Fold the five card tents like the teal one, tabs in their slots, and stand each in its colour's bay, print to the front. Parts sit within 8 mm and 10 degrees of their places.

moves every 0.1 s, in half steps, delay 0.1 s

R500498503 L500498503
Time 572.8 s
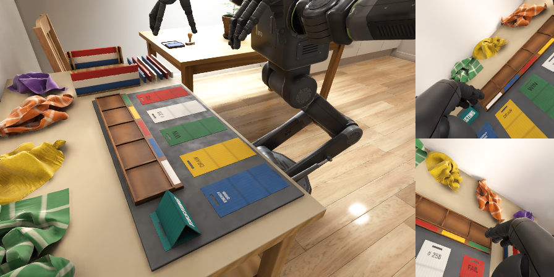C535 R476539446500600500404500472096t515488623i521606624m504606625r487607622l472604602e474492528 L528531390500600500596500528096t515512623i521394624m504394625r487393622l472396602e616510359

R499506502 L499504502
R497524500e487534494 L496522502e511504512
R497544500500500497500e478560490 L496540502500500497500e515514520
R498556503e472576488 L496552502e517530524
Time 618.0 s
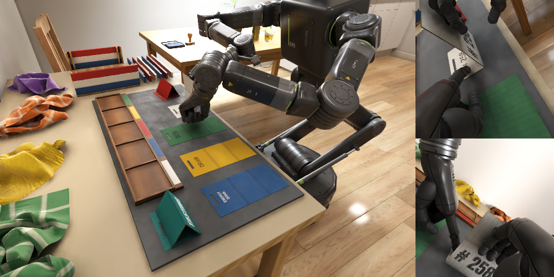C535 R492587444459588477423453456034t515522625i521571626m504571625r488572622l472574609e502549540 L497603409512598483558479421000t526417587i527352591m505460564r490462558l479462554e577567384

R439494468499502502500m500500499e501496484 Li498513514
R450504474498502499500m500501500e503500484 Li498513514
R462512481503502492500i499501500m500501501 Li498513514
R473516486506502487500i499501499 Li498513514
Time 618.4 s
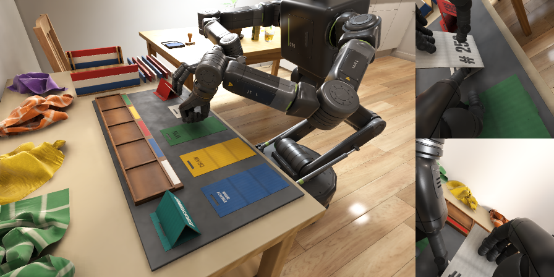C535 R482587438460589478422455457033t515522625i521570625m504571625r488572622l472574609e503548537 L497603410512598483558479421000t526417587i527353592m505460564r490462558l479462554e577567384

R482518492511502481500i499503499 Li499513514
R487520495515502475500i500504500
R491518497516500472500
R494516498517500470500i501499501m500501502 Li500513514
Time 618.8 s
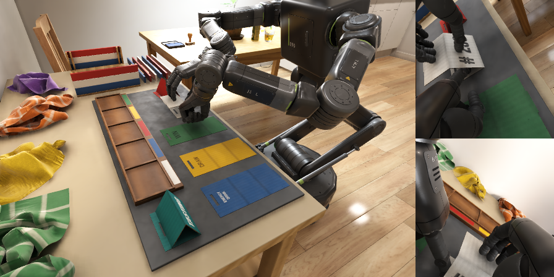C535 R479591437474596487416471454035t515522625i521573625m504571625r488572622l472574609e504548534 L497603410512598483558479421000t526417587i527353592m505460564r490462558l479462554e577567384

R498510499517500468500
R501506503517500468500t501500500m500501502
R507502505514500473500e503486484
R516498510509500480500m500499499
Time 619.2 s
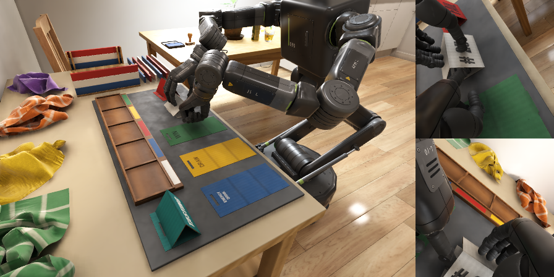C535 R480593437496600498412496452035t515522625i521572626m504573627r488572622l472574609e504546530 L497603410512598483558479421000t526417587i528353592m505460564r490462558l479462554e577567384

R525496515503500492500m500498497 Li499513514
R528500516499500502500 Li498513514
R514508509499500502500i499499500m500498497
R494516498504500495500i499498499m500498498 Li497513514
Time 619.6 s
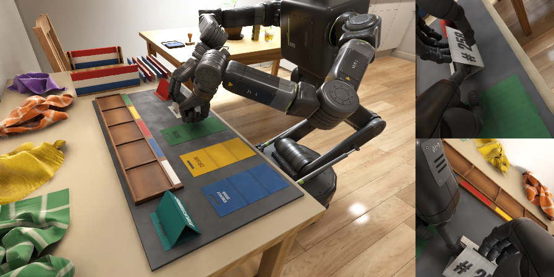C535 R484594440497600499412497452034t516522625i521572626m504571624r488572622l472574609e504546532 L497603410512598483558479421000t526417587i527353593m505460564r490462558l479462554e577567384

R478520490510500482500t499500500m500498500
R475516487512500477500i500498499m500500502 Li498513514
R481506489506500487500m500501502
R489496494496500505500t500503499i501501500m500502501 Li499513514
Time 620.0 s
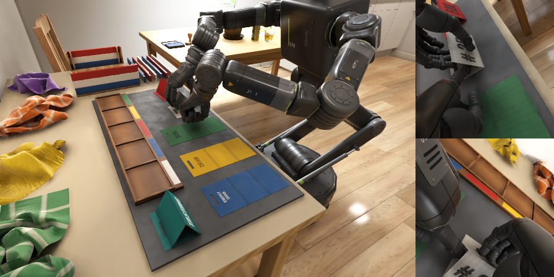C535 R481597438509599505413510452037t514518625i520570625m504570625r488572622l472574609e506547526 L497603410512598483558479421000t526417587i527353593m505460564r490462558l479462554e577567384

R497490501491500514500t501508499i501502501 Li500513514
R501488504490500516500t502512498
R501488504t503517497 Li501513514
R501488503t503519496 L507514498492500493500
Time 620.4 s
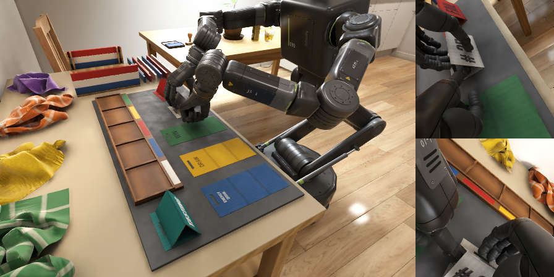C535 R481595438501600500412501452036t515520624i521572626m504571625r488572622l472574609e505547529 L497603410512598483558479421000t526417587i527353593m505460564r490462558l479462554e577567384

R499482502t503520496 L504512499495500496500i501513514
R499472502499500504500e497482501 L504512501500500500500
R503452503494500511500t501514497e494472511 L503512503505500504500i501514514
R510438508490500516500t499503500e493468519 L503510503507500505500i502513513
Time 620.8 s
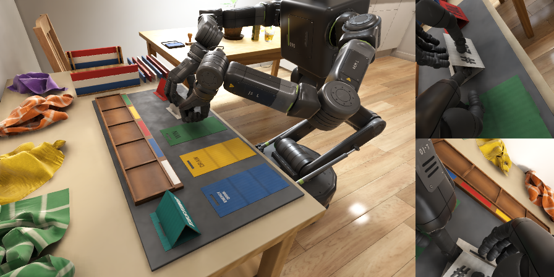C535 R481591438498600500412498452022t517535622i521572626m504571625r488572622l472574609e504544530 L497604410509599487559484421000t526417587i526357597m505460564r490462558l479462554e578568384

R510448508491500514500t497489503 L505508504504500501500i503512512
Rt498486503 L506506502i503511510
Rt499488502 Li502506505
Li501501500
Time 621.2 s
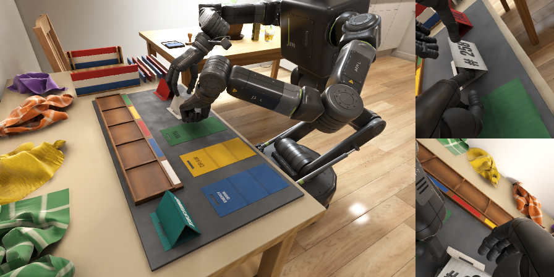C535 R482585438492600496413491452032t515525625i521572626m504571625r488572622l472574609e504541532 L497604411507599491559489420000t526417587i528360601m505460564r490462558l479462554e580569383

Li500498496
Li498495494
Li497494494
Li497497498
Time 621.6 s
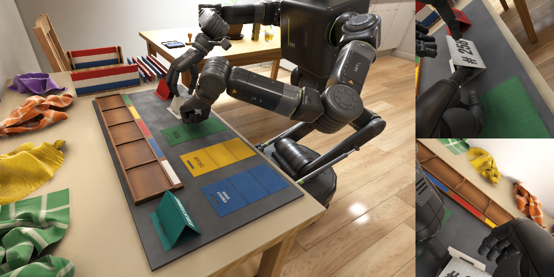C535 R482585438492600496413491452034t515522625i521572626m504571625r488572622l472574609e504541532 L497605410508599490559487420000t526417587i526353592m505460564r490462558l479462554e580569383

R503498503
R503498503 Li499505506
Li502505506
Li504505505
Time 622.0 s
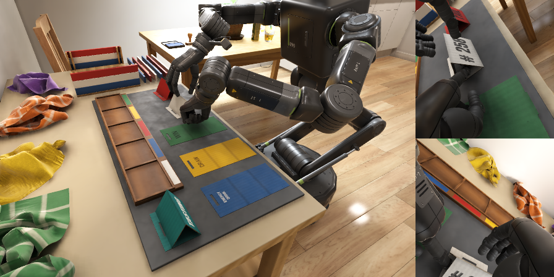C535 R482585438492600496413491452034t515522625i521572626m504571625r488572622l472574609e504541532 L497605410508599490559487420000t526417587i525354594m505460564r490462558l479462554e579569384

Li505506506
Li505506506
R516488510496500505500 L504498499500500500500i504508508
R542470525490500518500 L505492498501500503500i502508509
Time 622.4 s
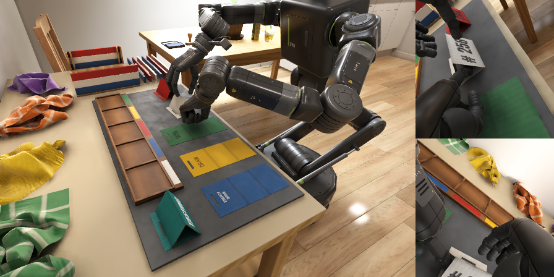C535 R482584439491600495413490452034t515522625i521572626m504571625r488572622l472574609e503541533 L497604410508599490559488421000t526417587i529357597m505460564r490462558l479462554e579569383

R570464541486500529500 L511488491503500503500i499508509
R590480552483502532500e492498535 L519482481i496505506
R599510556483502532500e495512521 L528476467497500497500i493499499
R601534556483500532500e499530508 L535468455490502492500i496494494
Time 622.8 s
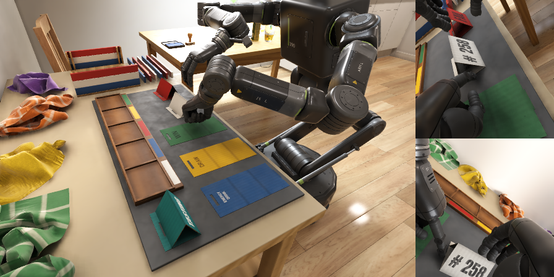C535 R500581448469594483418465456034t515522625i521572626m504572625r488572622l472574609e502540539 L501601406507599491559488420000t526417587i525362603m505460564r490462558l479462554e583568381

R598554553486500527500e502546494 L518468455486496491500i500494493
R589568550490500518500e508554484 L481472464488488492500i502496495
R579576536495498509500e510556476 L444478478491478490500
R567576519499496504500e514554471 L422478488491470490500i501499499
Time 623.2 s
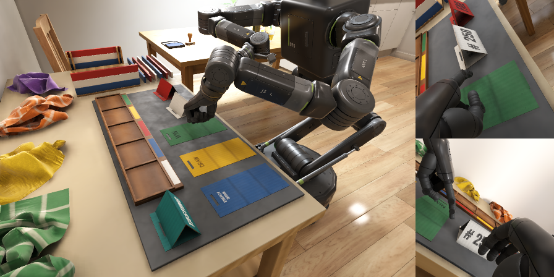C535 R514593455459588477422453458034t515522625i521572626m504571625r488572622l472574609e503550537 L498597399514598485564480426000t526417587i526357597m505460564r490462558l479462554e579563381

R558566503500494500500e516548467 L418482505492466493500
R551556501502494501500e516542472 L421488526493464495500
R538540500500494500500e511530481 L428496543496464499500
R521520501 L430498554497462501500
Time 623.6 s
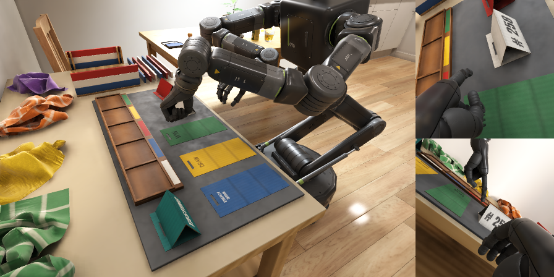C535 R524604456459588475425452454034t515522625i521572626m504572625r488572622l472574609e506558532 L481594403522597486580474446000t526417587i527357597m505460564r490462558l479462554e565558390

L442502552499466502500
L456500542499476502500
L474498525499486502500
hold
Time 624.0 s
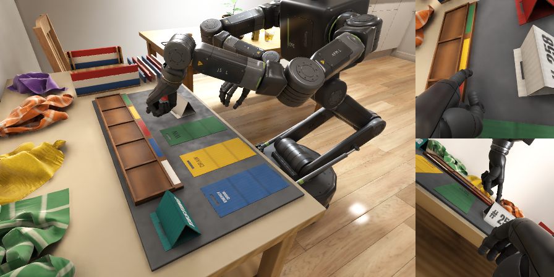C535 R524605456460588475425453454034t515522625i521572626m504572625r488572622l472574609e506559531 L473595410524597489587474459000t526417587i527357597m505460564r490462558l479462554e558557397

L499498504
hold
hold
hold
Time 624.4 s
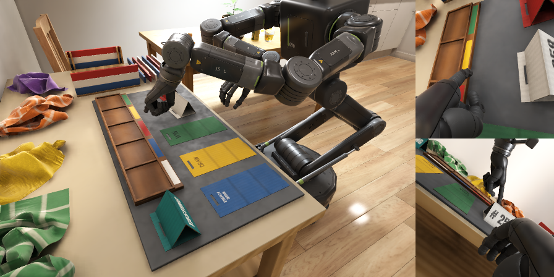C535 R524605455460588475425453454034t515522625i521572626m504572625r488572622l472574609e506559531 L473595410523597489587474459000t526417587i527357597m505460564r490462558l479462554e558557397

hold
B500504505
B498516519
B495529536
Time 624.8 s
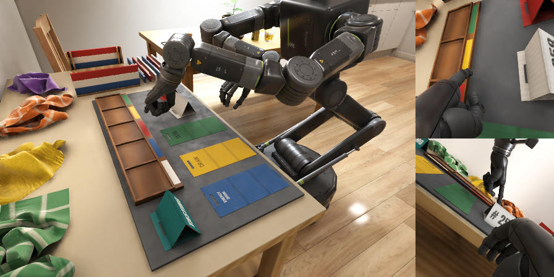C535 R526605453461588474425453453034t515522625i521572626m504572625r488572622l472574609e506559528 L475595407524597489588474460000t526417587i527357597m505460564r490462558l479462554e560557394

R507498494502500501500 B494536544
B495531538
B498518521
hold
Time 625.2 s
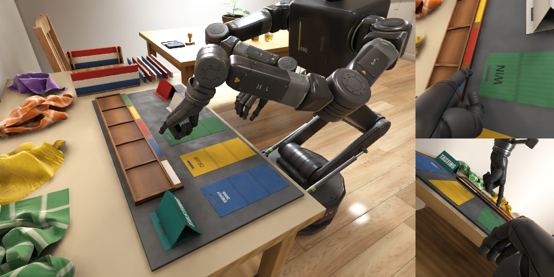C535 R540605431463588471431453445034t515522625i521572626m504572625r488572622l472574609e511559505 L494595379524597493592475470000t526417587i527357597m505460564r490462558l479462554e579557378

hold
hold
hold
hold
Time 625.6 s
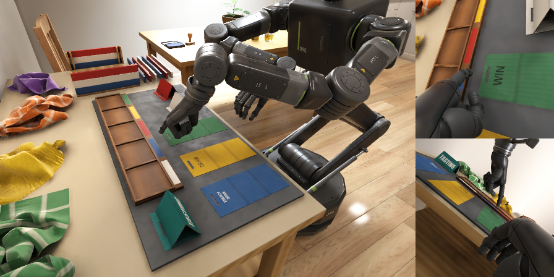C535 R538605433463588471431453446034t515522625i521572626m504571625r488572622l472574609e511559506 L492595382524597492592474469000t526417587i527357597m505460564r490462558l479462554e578557379

hold
hold
hold
hold
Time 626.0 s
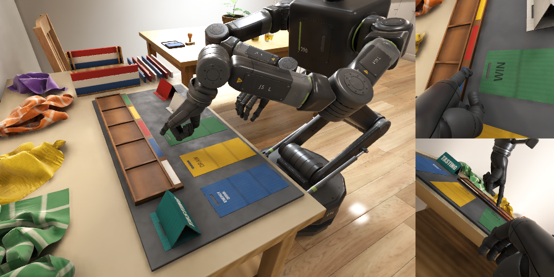C535 R538605433463588471431453446034t515522625i521572626m504572625r488572622l472574609e511559506 L493595382524597492592474469000t526417587i527357597m505460564r490462558l479462554e578557379

hold
R499522502 L493514505
R497546501500502500500 L486532511
R491568500e509534504 L487540514
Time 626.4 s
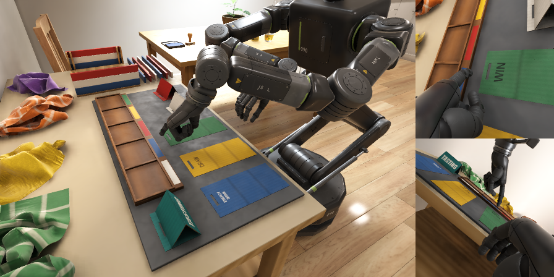C535 R538609433463588471430453446034t515522625i521572626m504572625r488572622l472574609e511561506 L491598382524597492592474469000t526417587i527357597m505460564r490462558l479462554e577558380

R488572497 L493528510
R489564495e509540513 L503512508
R491550496e508546520 L511504510
R490528497e506532516 L522502515
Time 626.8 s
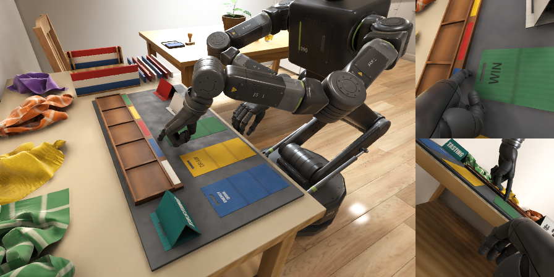C535 R535623431463588471430453446034t515522625i521572626m504572625r488572622l472574609e513569508 L491602384524597492592475470000t526417587i525355595m505460564r490462558l479462554e577561381

R492512498 L532500520i503502502
L541498522i504503504
L544500524i505505506
L541500525i505507507
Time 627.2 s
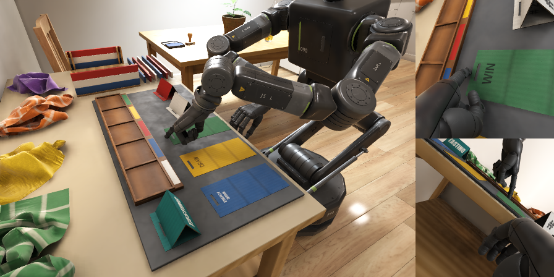C535 R535623431463588471430453446034t515522625i521572626m504572625r488572622l472574609e513571509 L498602388523597492592475470000t526417587i528356596m505460564r490462558l479462554e583564376

L541500525499500497500i503506506
L541500525i502504504
L542502523i499504504
L542502523i497503503
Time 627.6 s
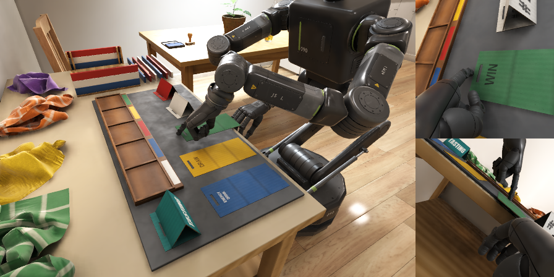C535 R535624431463588471430453446034t515522625i521572626m504572625r488572622l472574609e513571509 L505602392523597492592476470000t526417587i528357597m505460564r490462558l479462554e589567373

L539498521500504496500i496503503
L521486503500514496500
L502474486499526497500i500503503
L502472479498530499500i503502502
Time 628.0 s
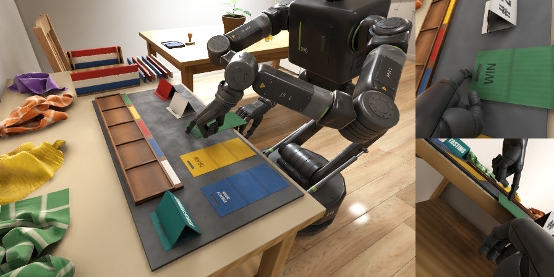C535 R535623431463588471430453446034t515522625i521572626m504572625r488572622l472574609e513571509 L509600392523597490589475463000t526417587i524359599m505460564r490462558l479462554e591567371

L515478483498528499500i503498499
L527486486500524500500i502497498
L529488485500524500500i500498498
L536496482500530500500
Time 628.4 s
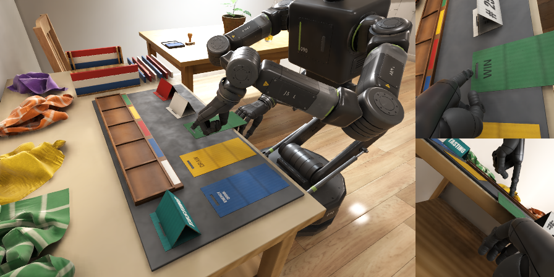C535 R535623431463588471430453446034t515522625i521572626m504572625r488572622l472574609e513571509 L512597388521597486581475448000t526417587i527357598m505460564r490462558l479462554e594565369

L538504481501534498500i500498497
L527506486501524498500i501496494
hold
L502498501
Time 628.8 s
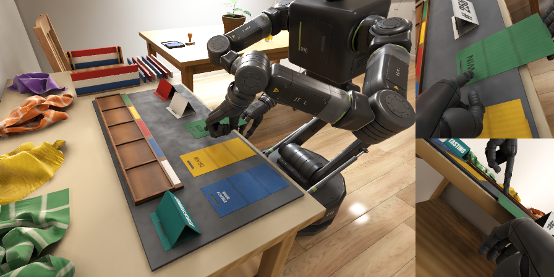C535 R535623431463588471430453446034t515522625i521572626m504572625r488572622l472574609e513571509 L517598385519597483572474435000t526417587i527357598m505460564r490462558l479462554e597565368

L501496503i500497496
hold
L496498498499508502500e494492499
R499498502 L486504489499522502500
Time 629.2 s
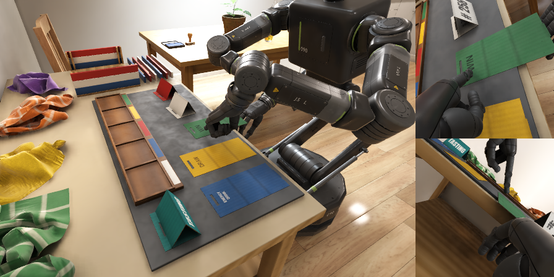C535 R535624431463588471430453446034t515522625i521572626m504572625r488572622l472574609e513571509 L517598385518597482570474433000t526417587i527356597m505460564r490462558l479462554e597565368

R496498503 L480510486500528500500
R495496502 L483516489500524500500
R494496499 L493518497500514500500
R493494497 L499520497
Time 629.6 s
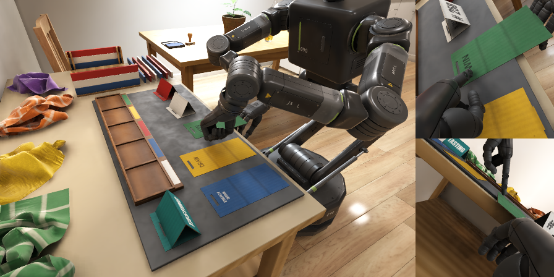C535 R534623431463588471430453446034t515522625i521572626m504572625r488572622l472574609e513570510 L514601382516597480560475424000t526417587i527356596m505460564r490462558l479462554e593564369

R491486496 L504520495i500497496
R493472497 L509524491498500499500i501495493
R495456497 L511522492i501495493
R496442500e489468499 Li502496493
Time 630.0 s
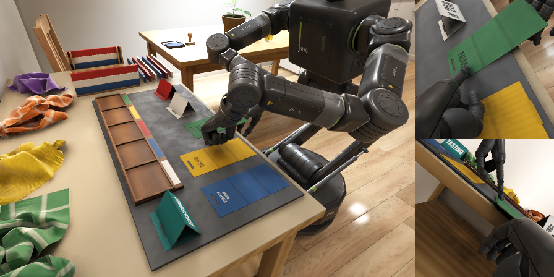C535 R532618430463588471430453446034t515522625i521572626m504571625r488572622l472574609e512568510 L515604381514597482560477423000t526417587i527348585m505460564r490462558l479462554e595566369

R490428497e486458497 Li501500500
R484414492500504500500e487450496 Li501504506
R472412484500506500500m500500501e488450497 Li501508512
R460412476500506500500e489448499 Li501511516
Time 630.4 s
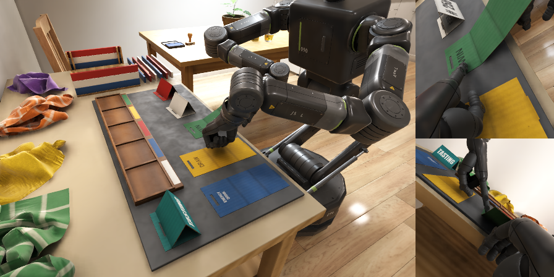C535 R528602428462588472429453448034t515522625i521572626m504571625r488572622l472574609e509559510 L515604381514597482560477423000t526417587i528349586m505460564r490462558l479462554e595566369

R448420470500506500500m500499501e488452503 Li501512515
R439430466500506500500e490456502 Li501512515
R431444460499506502500e493462501 Li501512515
R424454455499506502500m500500499e496468500 Li501513515
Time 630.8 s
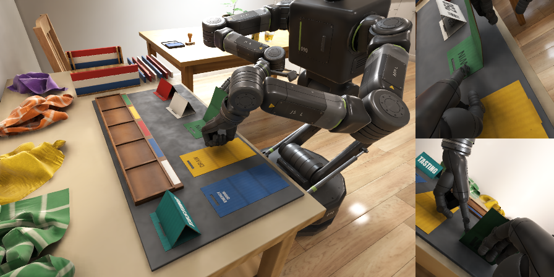C535 R516590421461588474427453451034t515522625i521572626m504570626r488572622l472574609e508551510 L514604381513598483560478423000t526417587i528351590m505460564r490462558l479462554e595566369

R422466454m500501499e499476497
R425476457498504499500m500503498e501486494 Li500513515
R433488463498506499500m500504499e503494490 L505512498i499513514
R442498468500506500500m500504499e505500485 Li499513514
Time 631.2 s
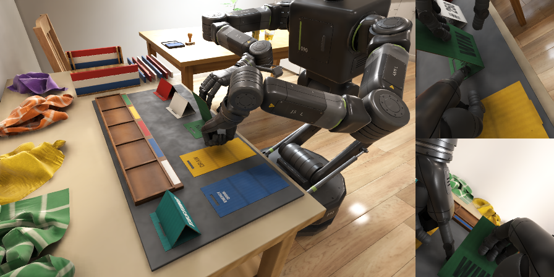C535 R503586413461589475425453453035t515522625i521572626m504572624r488572622l472574609e508547509 L514604381513598483560479423000t526417587i528352591m505460564r490462558l479462554e595566369

R457508475501506498500i499500500m500501501e506504483
R468516480504506491500i499499500m500499501 Li498513514
R479520488508504484500m500497501
R486518493513502477500i499502500
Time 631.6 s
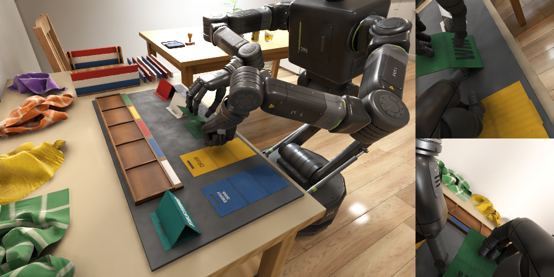C535 R496589409465591479421459454034t515522625i521569625m504573625r488572622l472574609e509548506 L514604381513598483560479423000t526417587i527352591m505460564r490462558l479462554e595566369

R490518497515502474500i500504500
R494516499517500470500i501505500 Li499513514
R496514498517500468500i501501500m500500501
R498508499520500468500t500500499i501499500
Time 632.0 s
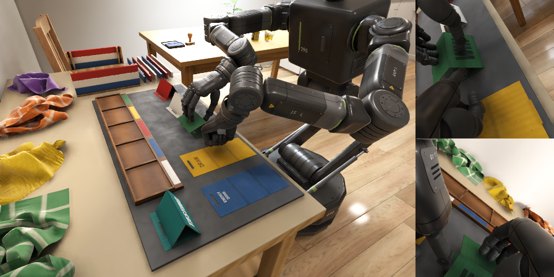C535 R496593408485599492414483451035t515522625i521573625m504571625r488572622l472574609e510548504 L514604381513598483560479423000t526417587i527352591m505460564r490462558l479462554e595566369

R504504502518500471500i500497500e509488482 Li500513514
R510498507513500477500
R521498512506500487500 Li500513514
R527498518501500498500
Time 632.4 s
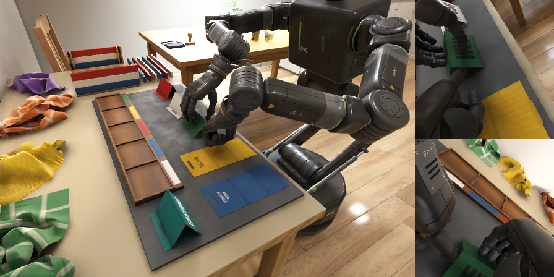C535 R498593409498600499413498450034t515522624i521571625m504572626r488572622l472574609e511546501 L514603381513598483560479423000t526417587i528353592m505460564r490462558l479462554e595566369

R522506515m500498499 Li499513514
R505512504501500498500m500498498
R487518494505500489500t500500501m500498498
R477520487513500477500 Li499513514
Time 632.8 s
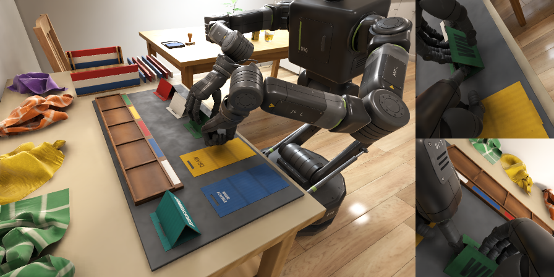C535 R499596410502600501413502450034t515522624i521571625m504570624r488572622l472574609e511547502 L514603382513598483560479423000t526417587i527353592m505460564r490462558l479462554e595566369

R477512487511500481500
R484500492502500496500m500501502
R494492499492500512500t501505499m500503503
R501488503490500515500t502509498 Li499513514
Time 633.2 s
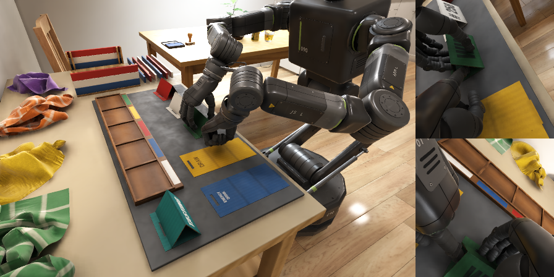C535 R497596409504600503413505450039t515518625i521571625m504572626r488572622l472574609e512548499 L514603382513598483560479423000t526417587i527353592m505460564r490462558l479462554e595566369

R501486503491500514500t503514497m500501500e492490512
R501488503t503516496m500499499
R499486502t502517496 L505512498494500495500
R499480502 L504510500498500499500i500513514
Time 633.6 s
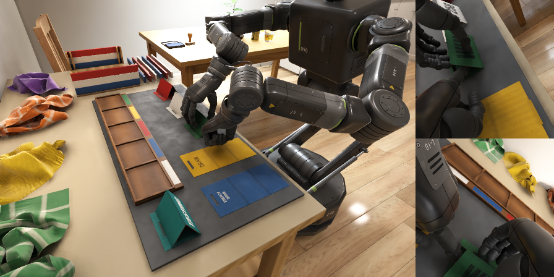C535 R497594409500600500413500450030t516526623i521571625m504572626r488572622l472574609e511546501 L514603382512598484560480423000t526417587i526353593m505460564r490462558l479462554e595566369

R501462503497502505500t500512498 L504510502504500502500i501513514
R505442507491500514500t499506500 L503510504506500505500i502513514
R507440508490500515500t498497503 L504508502505500504500i503513513
R507462508t498488503 Li502513513
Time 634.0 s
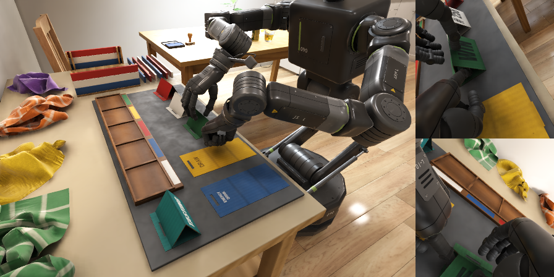C535 R498585410493600496414492450025t515531624i521571625m504572626r488572622l472574609e510543503 L514604382507599491561488422000t526417587i528359599m505460564r490462558l479462554e597568369

R505486503498500504500t499489502 Li501511510
Li500507507
R499500502 Li499504503
Li497501500
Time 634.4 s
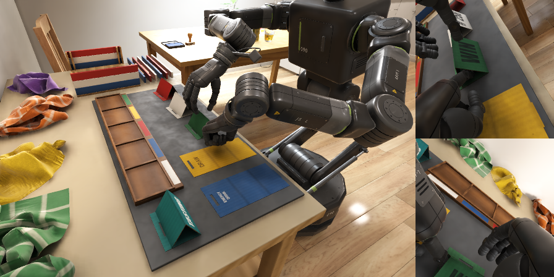C535 R498585409492600496414491450034t514523625i521571625m504572626r488572622l472574609e510542503 L514604382507599491561489422000t526417587i528359600m505460564r490462558l479462554e598568368

Li496499497
L502504501i496497496
Li496497497
Li497501502
